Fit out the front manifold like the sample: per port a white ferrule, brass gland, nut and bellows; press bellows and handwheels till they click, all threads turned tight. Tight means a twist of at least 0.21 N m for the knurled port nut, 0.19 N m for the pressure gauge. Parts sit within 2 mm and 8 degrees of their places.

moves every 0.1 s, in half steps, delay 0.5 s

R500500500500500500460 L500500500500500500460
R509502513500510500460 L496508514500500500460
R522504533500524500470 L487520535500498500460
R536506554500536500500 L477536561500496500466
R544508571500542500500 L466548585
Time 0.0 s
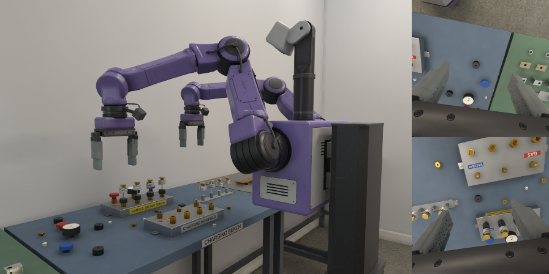C503 R486528564500600500434500425094e570471566 L439532452500600500434500425094e518455470

R551508580500546500500 L462558604
R551508583500546500500 L456564612500496500500e454530527
R554508582500546500500 L455568614e450530522
R552508581500546500500 L455568614502496501500e444530514
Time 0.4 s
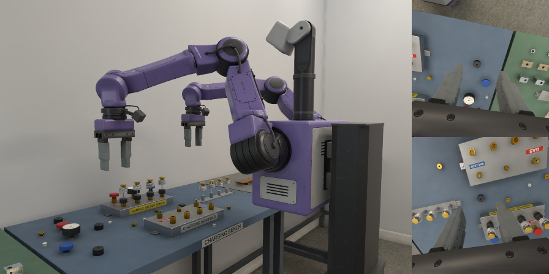C503 R488529566500600500429500430050e571470567 L438534455500600500435500424039e518455471

R554508582500546500500 L455568614502496501500
R554510582501546498500e541496522 L456566617
R554510582501546498500e539498518 L456566617502496501500
R554510582500546500500e537498517 L454566616
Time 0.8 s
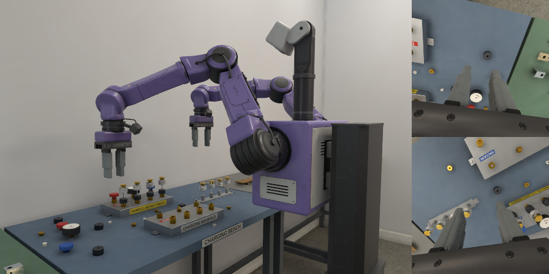C503 R496530580500600500413500451050e579469573 L432544472500600499436500423030e512460476

R552508581500546500500e537504519 L455568614502496501500
R552508581500546500500e535506520 L455568614502496501500
R552508581501546498500e532508521 L455568614502496501500
R554510582501546498500e530508519 L454566616
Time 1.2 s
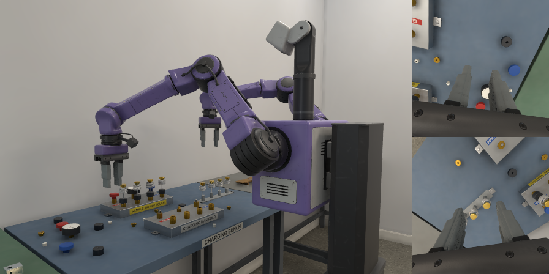C503 R505532593500600500403500476050e587469578 L425555491501600499438500422030e502466480

R554510582500546500500e529508518 L457574608501496503500
R554508582500546500500 L463586595
R554508582500546500500 L472594570502496501500
R554508582500546500500 L483594541502496501500
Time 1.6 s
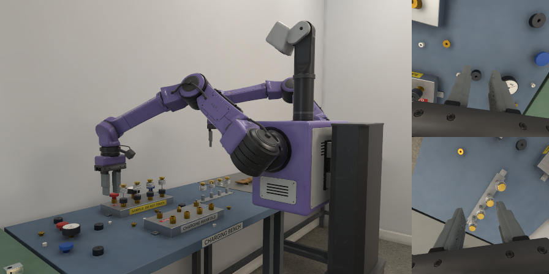C503 R514533607499600500400499502050e594469581 L418566510501600500440500420030e493479486

R552508581501546498500 L491580518
R552510581501546498500 L496562507
R550516577500546500500 L499540502
R546528570500546500500
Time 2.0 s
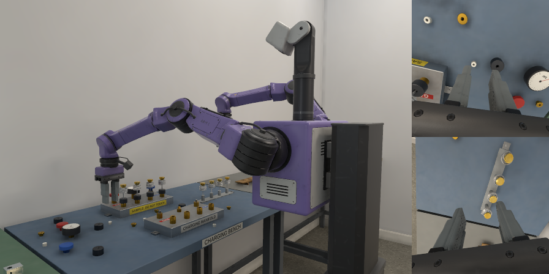C503 R524535621499600500404499529050e599470585 L411579528500600499441499419030e483497490

R535534553500546500500 L499508502
R521536530501546498500
R510530514500536500500e498504503 L498500499
R503518502500522500500e496500500
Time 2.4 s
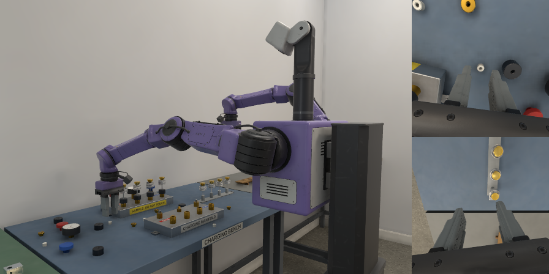C503 R533536634500600500415500553050e602473588 L410592531500600500442500418030e478511490

R500506500e498498499
hold
hold
hold
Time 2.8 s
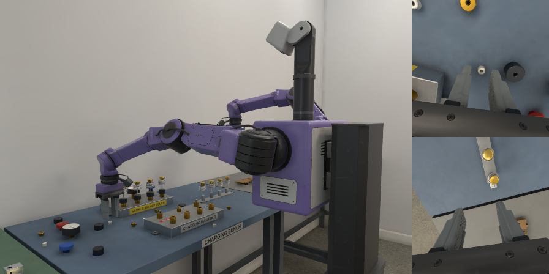C503 R538542642500600500433500574050e604476591 L410594532500600500442500418030e478513490

L500512500
L500522500
L499528497
L498524499
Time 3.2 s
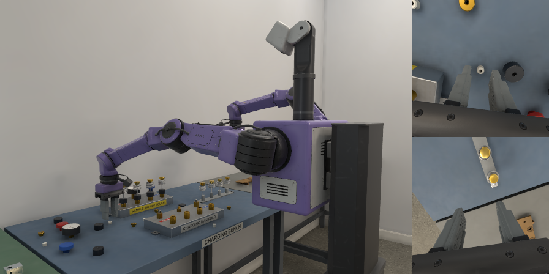C503 R538543643500600500438500578050e603476591 L409593531500600500442500418030e478513490

L500516500
hold
hold
hold
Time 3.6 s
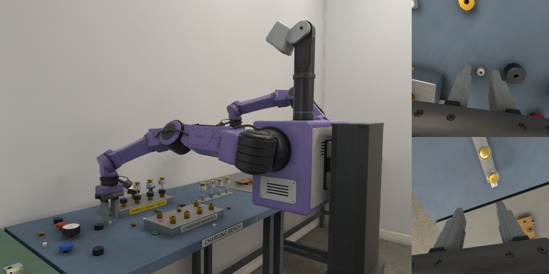C503 R538543643500600500438500578050e603476591 L409596531500600500442500418030e478514490

L500500500500498500470
hold
hold
hold
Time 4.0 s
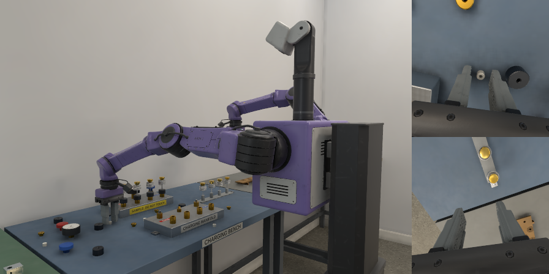C503 R538543643500600500438500578050e603476591 L409598531500600500442500418030e477517490

hold
hold
L505474496
L515450495
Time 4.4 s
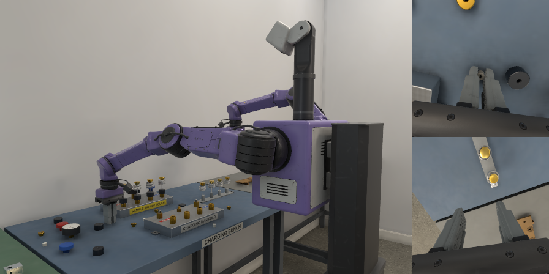C503 R538543643500600500438500578050e603476591 L409598531500600500443500418011e477517490

L544430488
L576430478
L604436467
L621446459e590360501
L629452455e582366476
L634458455e571374456
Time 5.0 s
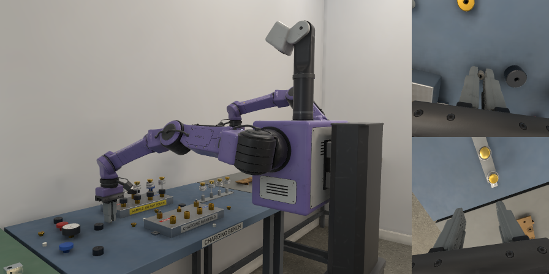C503 R538544643500600500438500578050e603476591 L410595531500600500443500418011e478513490

L635462456e565386444
L636466459e559398434
L636476459e553412429
L635486461e556430439
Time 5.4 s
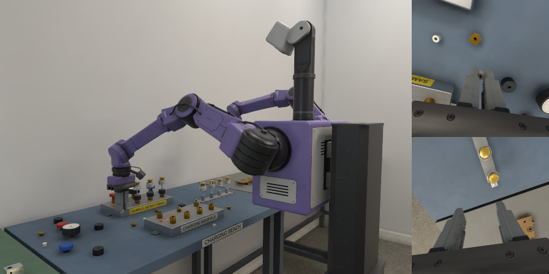C503 R539544643500600500438500578050e603476591 L424584527499600501443500418011e492490494

L621498464e545446448
L600508469e535462461
L568520479
L538528489
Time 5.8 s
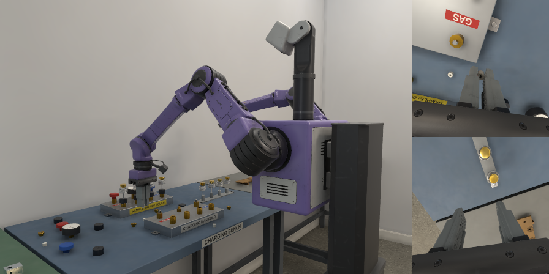C503 R538543643500600500438500578050e603476591 L446578519499600500443500418011e503470486

L517524496
hold
hold
hold
